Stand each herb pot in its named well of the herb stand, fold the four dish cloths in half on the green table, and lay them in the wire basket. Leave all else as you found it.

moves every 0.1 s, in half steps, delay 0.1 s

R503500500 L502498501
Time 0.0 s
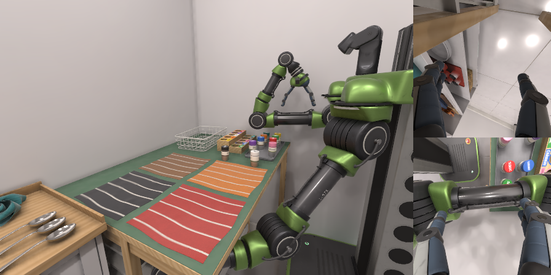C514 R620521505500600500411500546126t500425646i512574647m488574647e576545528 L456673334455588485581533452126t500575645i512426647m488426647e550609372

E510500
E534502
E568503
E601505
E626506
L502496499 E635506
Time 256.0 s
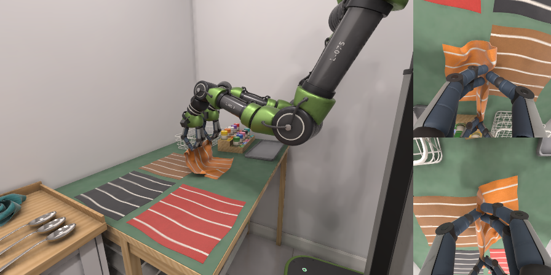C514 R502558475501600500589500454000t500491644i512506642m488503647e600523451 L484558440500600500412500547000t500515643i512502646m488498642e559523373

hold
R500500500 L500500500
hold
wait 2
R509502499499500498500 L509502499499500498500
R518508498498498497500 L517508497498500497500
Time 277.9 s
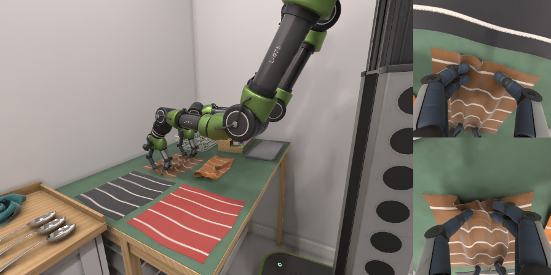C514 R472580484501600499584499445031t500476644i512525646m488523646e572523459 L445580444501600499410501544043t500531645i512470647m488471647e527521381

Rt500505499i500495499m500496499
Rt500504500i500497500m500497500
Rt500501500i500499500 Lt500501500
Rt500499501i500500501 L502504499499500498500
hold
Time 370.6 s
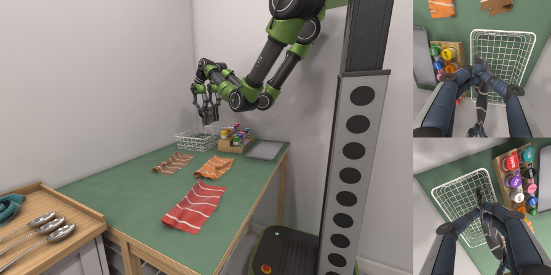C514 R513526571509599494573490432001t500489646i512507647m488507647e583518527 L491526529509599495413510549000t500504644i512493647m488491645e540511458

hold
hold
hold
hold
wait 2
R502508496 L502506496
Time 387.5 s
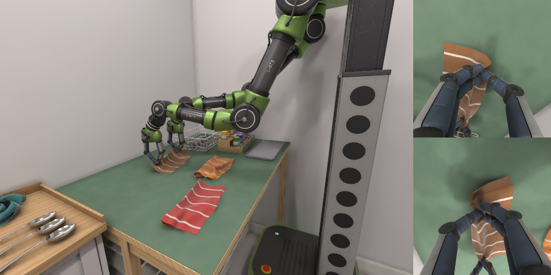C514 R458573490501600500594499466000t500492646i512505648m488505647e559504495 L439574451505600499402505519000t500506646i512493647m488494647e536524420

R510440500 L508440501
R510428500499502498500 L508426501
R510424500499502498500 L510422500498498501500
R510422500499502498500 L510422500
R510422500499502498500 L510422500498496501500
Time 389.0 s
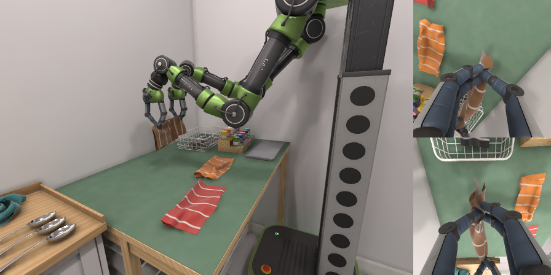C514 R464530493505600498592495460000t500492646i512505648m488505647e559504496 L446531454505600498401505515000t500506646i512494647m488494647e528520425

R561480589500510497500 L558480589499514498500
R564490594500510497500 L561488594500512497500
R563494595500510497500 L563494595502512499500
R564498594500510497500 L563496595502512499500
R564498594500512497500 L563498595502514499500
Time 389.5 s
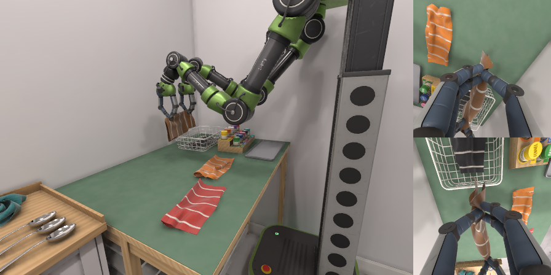C514 R477526512506600497588494453000t500492646i512505648m488505647e566511505 L458526474506600498403506524000t500506646i512494647m488494647e532519433

R563498595500512497500 L561496597500514497500
R563496595500512497500 L561498597500514497500
R563496595500510497500 L560496595499512498500
R561496594500510497500 L561498594500512500500
R563498593500510497500 L561496594502512499500
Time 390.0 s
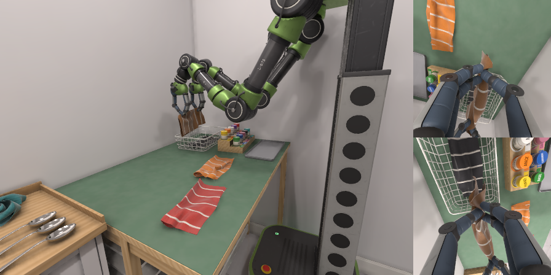C514 R488526530507600497584492447000t500492646i512505648m488505647e572514512 L469526492506600497406507533000t500506646i512494647m488494647e535518440

R563498593500510497500 L561496594502514499500
R564496594500510497500 L561496594500514497500
R563496595500510497500 L561498594500514497500
R561496594500510497500 L560496592502512499500
R557498587500510497500 L557498587502512499500
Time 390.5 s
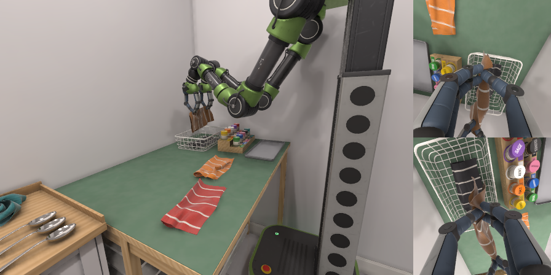C514 R501525550508600496580491441000t500492646i512505648m488505647e578517519 L482525512507600496409508542000t500506646i512494647m488494647e538515449

R551498576500510497500 L550496577502510499500
R540496557 L539498558502508499500
R529498538 L528496539500506500500
R515498518500502500500 L515498518
R507498507
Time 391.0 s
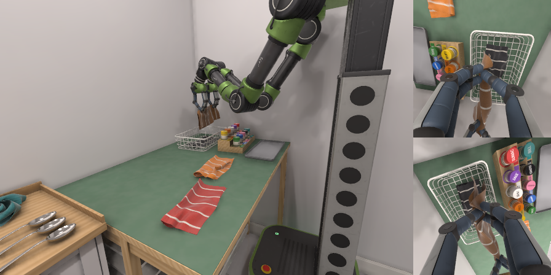C514 R511525566510599495576490436000t500492646i512505648m488505647e582518525 L491525528508600496413509548000t500506646i512494647m488494647e540512457

hold
L502498499502500499500
hold
hold
hold
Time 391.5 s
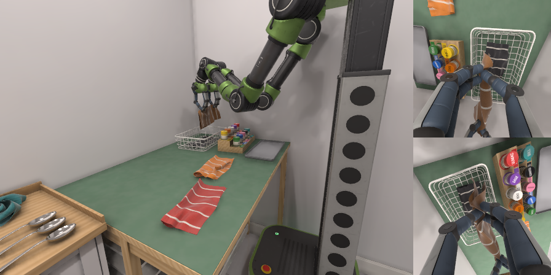C514 R512525567510599495576490436000t500492646i512505648m488505647e582518526 L492525529508600496413509549000t500506646i512494647m488494647e541511458

hold
R499498496 L501500494
hold
hold
hold
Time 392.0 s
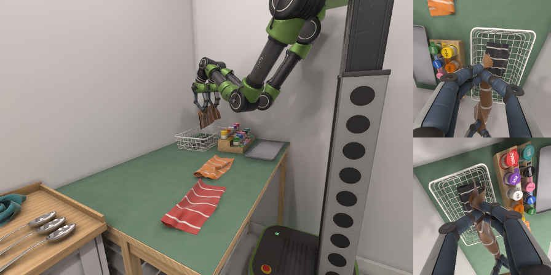C514 R511525567510599495576490436000t500492646i512505648m488505647e582518526 L492525529508600496413509549000t500506646i512494647m488494647e541512458

L500498497
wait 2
R502508496 L502508496
R504518492 L503518493
R507536490 L507536490
R508550487499500498500 L510550486
R511562487 L513562484
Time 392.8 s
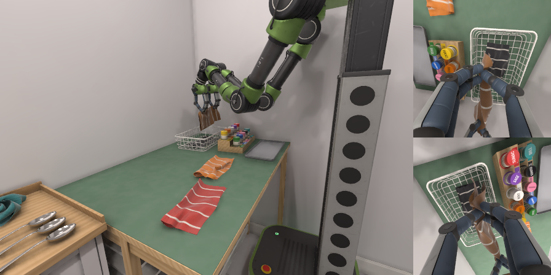C514 R512528566510599495576490436000t500492646i512505648m488505647e584519525 L492528528508600496413509549000t500506646i512494647m488494647e541513456

R512564486 L514566485
R515562487499500498500 L517566486
R517560486 L518564485
R514560488499500496500 L515562490
R507558493 L509562491
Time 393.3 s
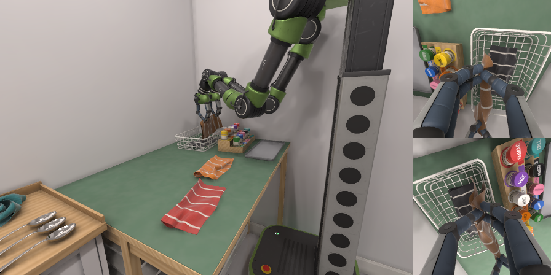C514 R514541564511599494576488436000t500492646i512505648m488505647e590523521 L495541526508600496413509549000t500506646i512494647m488494647e546518450

R496554501498500497500 L493556500
R481550508 L479550508501500502500
R473546514498500497500 L467544516
R467544516 L464542518
R467544516500500497500 L464542518
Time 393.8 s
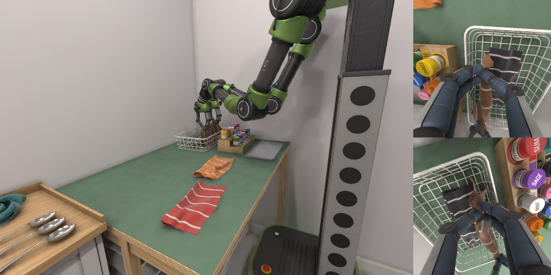C514 R513553564514599493576485436000t500492646i512505648m488505647e592523520 L493553526508600496413509549000t500506646i512494647m488494647e546519448

R469544515499500498500 L463542517501500502500
R469544515499500498500 L463542517
R467542516499500498500 L463542517
R467544516499500498500 L463542517501500502500
R467544516499500498500 L463540517
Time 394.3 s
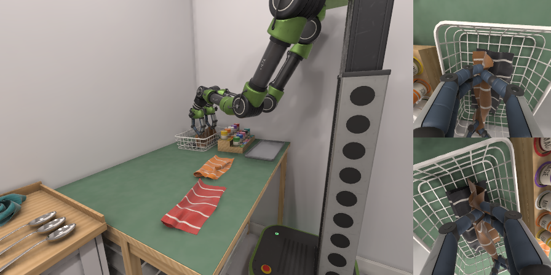C514 R506563568516598492575482436000t500492646i512505648m488505647e586521523 L485563530507600496413508549000t500506646i512494647m488494647e542516451

R467544516498500497500 L463542517
R469540515 L464540518501500502500
R469536515 L467536516502500503500
R472532512502500499500 L469530515
R478524511 L475524510502500503500
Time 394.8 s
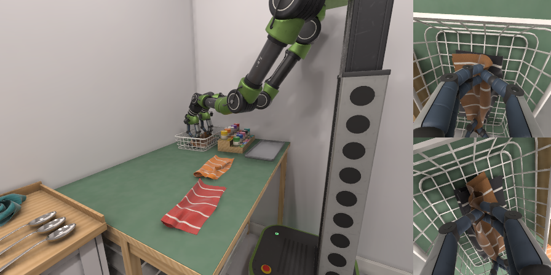C514 R498573572518598490575480437000t500492646i512505648m488505647e578515527 L477572535506600497413507549000t500506646i512494647m488494647e537511456

R483516507 L481518508502500503500
R491510504 L491512504
L496504501
hold
hold
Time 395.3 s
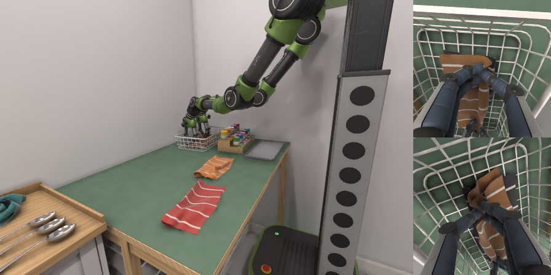C514 R495576573519598491575480437000t500492646i512505648m488505647e575513528 L473576537505600498413505549000t500506646i512494647m488494647e535509458

hold
R499498498501500502500
R496498501502500506500 L499498498501500502500
R492496503505500511500 L497498500
R489494505507500517500 L496498501502500503500
R487494506511500522500 L496496501501500504500
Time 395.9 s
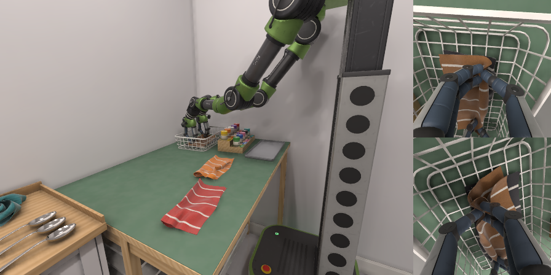C514 R493576574513599493576485436000t500492646i512505648m488505647e577514528 L473576537504600498413504549000t500506646i512494647m488494647e535509458

R487494506511500522500 L497496500501500504500
R490496507510500517500 L498496501501500504500
R493496505508500511500
hold
hold
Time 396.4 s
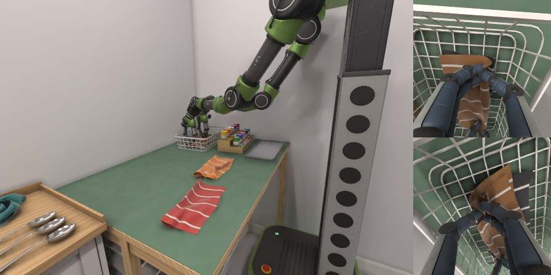C514 R491575576502600499577498436000t500492646i512505648m488505647e581517526 L472575537502600499413502549000t500506646i512494647m488494647e535509458

L500498497
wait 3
Rt500516492i500487493m500487494 Lt500484491i500512494m500513494
Rt500506496i500497497m500497497 Lt500494496i500504497m500504497
Rt500494499i500508499m500508499 Lt500507499i500494499m500494499
Rt500489500i500512499m500512499 Lt500511500i500491500m500490500
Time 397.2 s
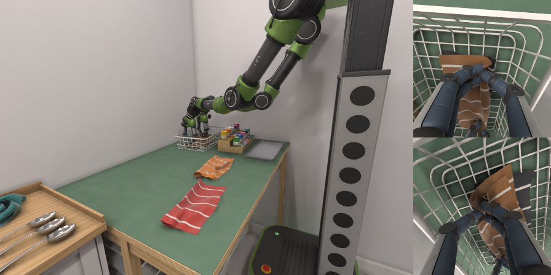C514 R491575576502600500577498436000t500492645i512506647m488505647e581517525 L472575537501600499413502549000t500506645i512493647m488494647e535509458

Rt500488501i500513500m500513500 Lt500512500i500490500m500489500
Rt500492501i500508500m500508501 Lt500507501i500494501m500493501
Rt500498500i500503500 Lm500498500
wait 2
Rm500499500
R500494497 L500494497
R500486497 L500486497
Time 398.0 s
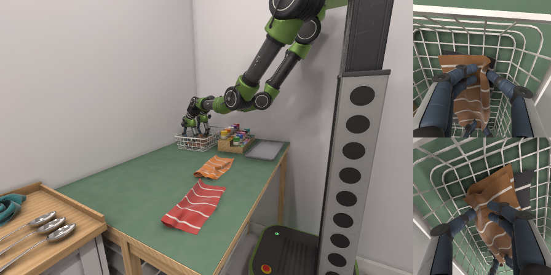C514 R491575576502600500577498436019t500482645i512518646m488518647e581517525 L472575537501600499413502549017t500518646i512484647m488484647e535509458

R500474497 L500476497
R502466499499500498500 L503466498
R505460497 L505460497
R507458495 L507458495
R511452492499500498500 L509452491
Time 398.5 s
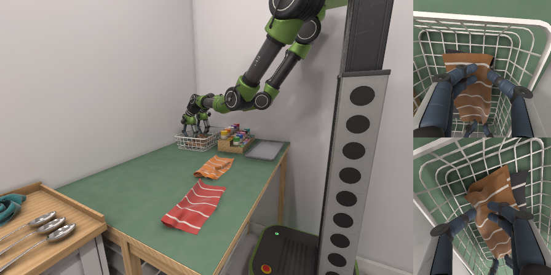C514 R491571576502600499577498436018t500482645i512518646m488517647e581517526 L472571537501600499413502549017t500518646i512484647m488484647e536510457

R518444487498498497500 L514442485500498497500
R526434482 L519432479500496497500
R532426480498496497500 L523428474498494497500
R535424477498496497500 L525426473498494497500
R534426479498496497500 L525426473498494497500
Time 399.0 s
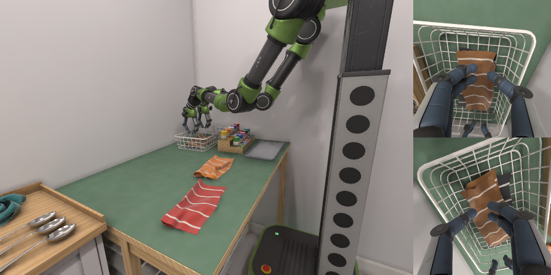C514 R496557573504600498577496437018t500482645i512518646m488517647e583519524 L475557534503600499412503547017t500518646i512484647m488484647e538512455

R528438480 L523436477498496497500
R521452485499498496500 L516452481
R514468488 L509470489499498498500
L505484494
hold
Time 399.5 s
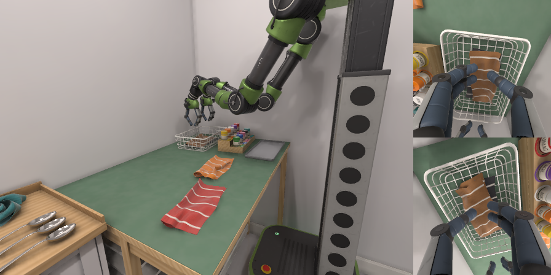C514 R500547570506600497578494438018t500482645i512518646m488517647e584519524 L479547530504600498411505544017t500518646i512484647m488484647e539513454

hold
R502498499
hold
Rt500496500i500504500m500505500 L502498496t500503500i500496500m500496500
R502498489t500495500 L502500489t500506500i500494500m500494500
R501500477500498500500i500504500 L503500476500498500500
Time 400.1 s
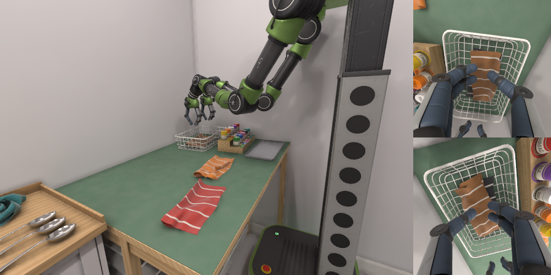C514 R501546570507600497578493438022t500480645i512519646m488519647e584519524 L479546530504600498410505544020t500519646i512482647m488483647e539513454

R501500453500496503500 L503500452500496500500
R502500430500494503500 L504500429500494500500
R503500407501494502500 L505502403500492500500
R503500390501492502500 L508502389501490502500
R502502381501492502500 L508502379500488503500
